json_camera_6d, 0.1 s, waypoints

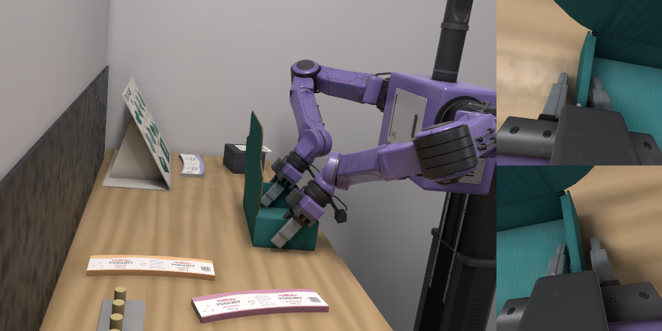R 46 93 1579, -66 74 14, -8 -26 96, 32. L 67 165 1303, -66 74 14, -9 -26 96, 32. Base. Camera 507, 11 -96 -25
{"right": {"position": [0.046, 0.093, 1.579], "rotation": [-0.750, -0.620, -0.231, -0.082, -0.259, 0.962], "gripper": 0.032}, "left": {"position": [0.067, 0.165, 1.303], "rotation": [-0.744, -0.625, -0.235, -0.085, -0.260, 0.962], "gripper": 0.032}, "base": [0.000, 0.000, 0.000]}

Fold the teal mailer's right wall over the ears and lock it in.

{"right": {"position": [0.046, 0.059, 1.571], "rotation": [-0.733, -0.640, -0.231, -0.076, -0.261, 0.962], "gripper": 0.038}, "left": {"position": [0.072, 0.135, 1.296], "rotation": [-0.732, -0.641, -0.232, -0.076, -0.261, 0.962], "gripper": 0.034}, "base": [0.000, 0.000, 0.001]}
